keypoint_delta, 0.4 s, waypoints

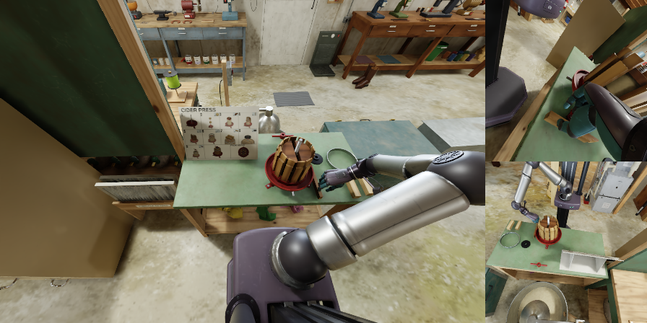R 389 705 349, -14 99 0, -99 -14 -3, 13, tips 15 27 124, 15 67 126, 6 43 74, -10 40 66, -22 39 59. Base. Camera 773, 0 81 59, 100 0 0

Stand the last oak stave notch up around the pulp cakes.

R496544502495498498504500499t500500500i500500500m500500500r500500500l500500500 B500500500
